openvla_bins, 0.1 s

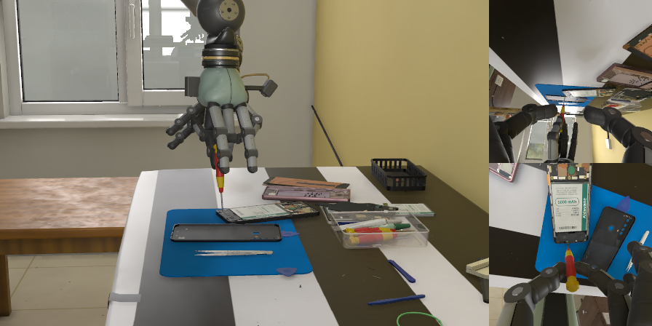R -41 -6 1157, -1 100 9, 41 9 -91, 5, tips 0 -12 144, 23 78 145, 0 11 146, -23 78 145. L -34 -39 1349, 3 85 -53, 100 -1 5, 29, tips 0 24 129, 23 -102 129, 0 -23 131, -23 -103 129. Base. Camera 1051, 0 -97 -22

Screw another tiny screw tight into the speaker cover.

128 128 129 128 172 137 0 128 129 127 128 128 128 128 128 128 128 128 128 128 128 128 128 128 128 59 128 128 128 128 128 128 128 128 128 128 128 128 128 128 128
